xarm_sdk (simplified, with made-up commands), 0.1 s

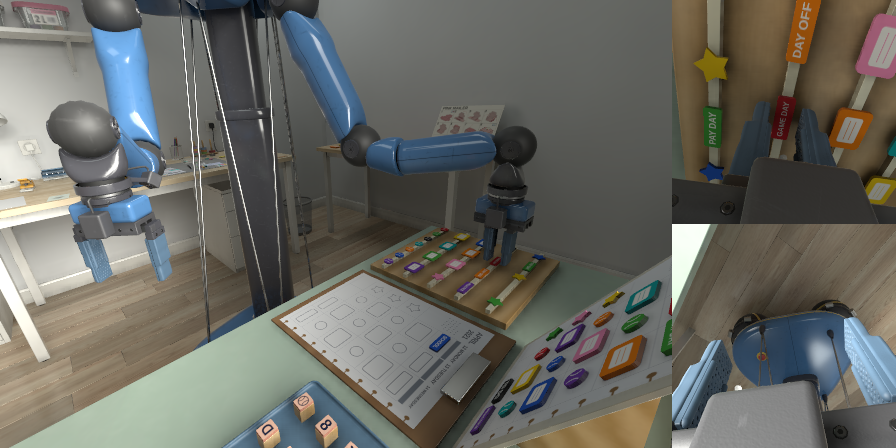R 500 -27 117, 0 0 -100, 0 -100 0, 94. L 330 632 37, 0 0 -100, -71 -71 -1, 24. Base. Camera 936 339 362, -93 -6 -37, -5 100 -5
right.set_servo_cartesian([499.7, -27.0, 116.6, 180.0, 0.0, 0.0])
right.set_gripper_position(850)
left.set_servo_cartesian([330.4, 632.3, 36.7, -179.7, 0.0, -45.0])
left.set_gripper_position(215)
base.move(0.0, 0.0, 0.0)

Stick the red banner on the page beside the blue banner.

right.set_servo_cartesian([499.8, -27.1, 116.5, 180.0, 0.0, 0.0])
left.set_servo_cartesian([330.6, 632.4, 30.4, -179.7, 0.1, -45.0])
